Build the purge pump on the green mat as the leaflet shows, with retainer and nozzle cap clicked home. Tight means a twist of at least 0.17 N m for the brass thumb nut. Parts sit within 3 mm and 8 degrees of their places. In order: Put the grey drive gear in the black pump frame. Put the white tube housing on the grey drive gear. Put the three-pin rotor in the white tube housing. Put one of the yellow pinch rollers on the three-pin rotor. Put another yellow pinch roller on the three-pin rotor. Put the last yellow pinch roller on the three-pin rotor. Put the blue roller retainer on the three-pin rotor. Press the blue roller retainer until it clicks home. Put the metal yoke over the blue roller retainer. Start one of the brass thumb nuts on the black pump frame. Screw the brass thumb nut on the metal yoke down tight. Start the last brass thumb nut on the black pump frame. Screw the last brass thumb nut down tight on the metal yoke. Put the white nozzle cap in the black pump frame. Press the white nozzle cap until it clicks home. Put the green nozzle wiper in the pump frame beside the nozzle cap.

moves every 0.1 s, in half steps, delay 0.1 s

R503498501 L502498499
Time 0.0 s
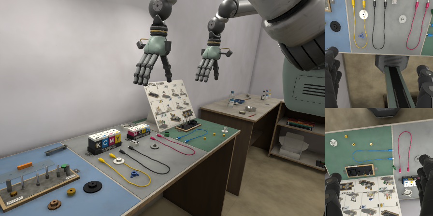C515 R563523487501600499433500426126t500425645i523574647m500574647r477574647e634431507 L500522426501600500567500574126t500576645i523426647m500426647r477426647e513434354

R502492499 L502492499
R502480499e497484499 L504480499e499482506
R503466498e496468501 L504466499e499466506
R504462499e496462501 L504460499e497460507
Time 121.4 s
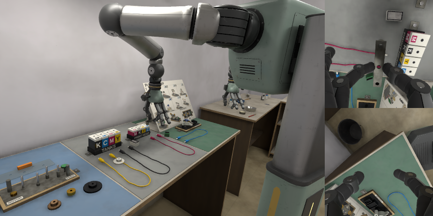C515 R619571556500600500534500406050t500465645i523603629m500533647r477601631e683465542 L500576480499600500420499560011t500515644i523422645m500486646r477416643e464475421

L582498581501504498500e543498609
L578498583e549502603
Re496504502 L578498585
L577498587502502501500
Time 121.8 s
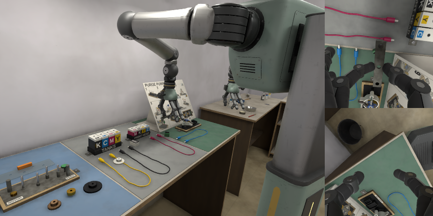C515 R619571556500600500534500406050t500465645i523603629m500533647r477601631e683464542 L518576498500600499421500561011t500515644i523422645m500486646r477416643e473475445

L578500583500504500500e572508590
L578494585e577486587
L577498584503504500500e591480582
L573498582e589494571
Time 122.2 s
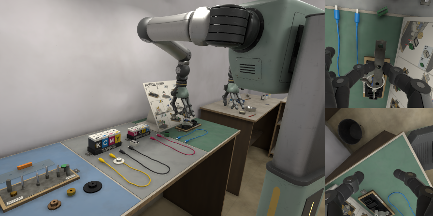C515 R619571556500600500534500406050t500465645i523603629m500533647r477601631e683465542 L537576520500600499423500563011t500515644i523422645m500486646r477416643e494474470

L565504573502502501500e585510560
L555512560e575516550
L530520536503502500500e546518528
L512526514e523518513
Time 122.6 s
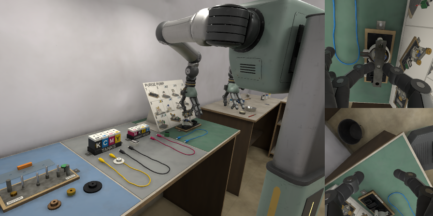C515 R619572556500600500534500406050t500465645i523603629m500533647r477601631e683465542 L548578533499600499423500564011t500515644i523422645m500486646r477416643e508476479

L501518498e508514506
hold
hold
L500498497
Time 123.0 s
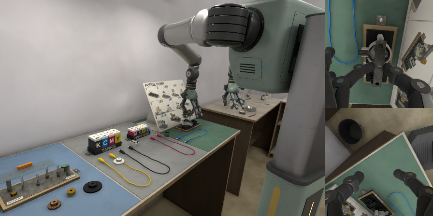C515 R619571556500600500534500406050t500465645i523603629m500533647r477601631e683465542 L549582534499600500423500564011t500515644i523422645m500486646r477416643e510478480

hold
hold
L495498496
hold
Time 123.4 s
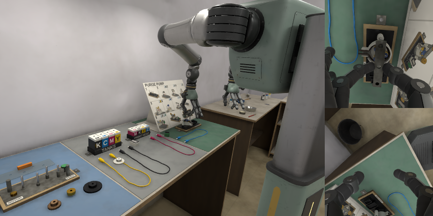C515 R619572556500600500534500406050t500465645i523603629m500533647r477601631e683465542 L549582534499600500423499564011t500515644i523422645m500486646r477416643e510478480

L496498495
hold
L500498497
hold
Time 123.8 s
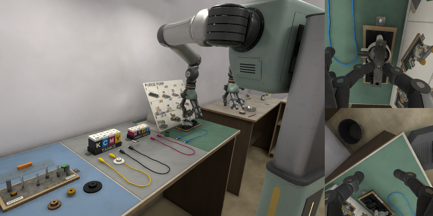C515 R619571556500600500534500406050t500465645i523603629m500533647r477601631e683465542 L548582534499600500423499564011t500515644i523422645m500486646r477416643e509478480

L500500497498500499500
L500500500494500498500
L500500500492500497500
L501500498496500499500
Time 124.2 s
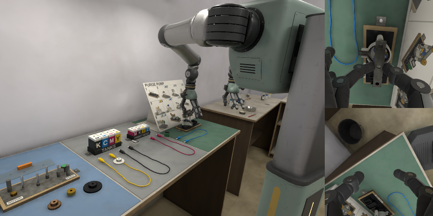C515 R619571556500600500534500406050t500465645i523603629m500533647r477601631e683465542 L549582534501600497423502564011t500515644i523422645m500486646r477416643e511478481

L501502496
L501504496
L498506496
L500508497
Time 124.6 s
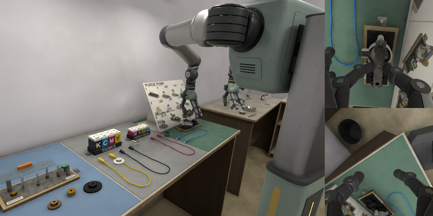C515 R619571556500600500534500406050t500465645i523603629m500533647r477601631e683465542 L549583534501600496424503564011t500515644i523422645m500486646r477416643e512479481

L500508497
L500508497
L500508497
L500508497
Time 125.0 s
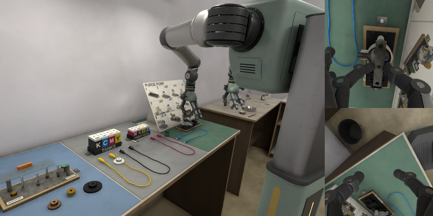C515 R619572556500600500534500406050t500465645i523603629m500533647r477601631e683465542 L549585534501600496424503564011t500515644i523422645m500486646r477416643e512481481

L500506497
L500506497
L500508497
L500510497
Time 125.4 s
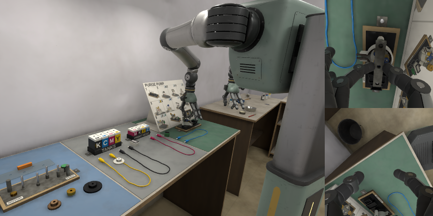C515 R619571556500600500534500406050t500465645i523603629m500533647r477601631e683465542 L549587534501600496423503564011t500515644i523422645m500486646r477416643e513482482

L500508497
L500506497
L500506497
hold
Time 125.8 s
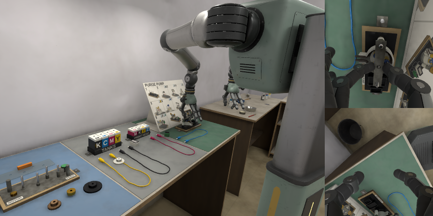C515 R619571556500600500534500406050t500465645i523603629m500533647r477601631e683465542 L549589534501600496424503564011t500515644i523422645m500486646r477416643e513483482

hold
hold
L500498497t500492498m500511496r500495497
Lt500497499m500504499r500498499
L500496497t500501500m500499500r500501500
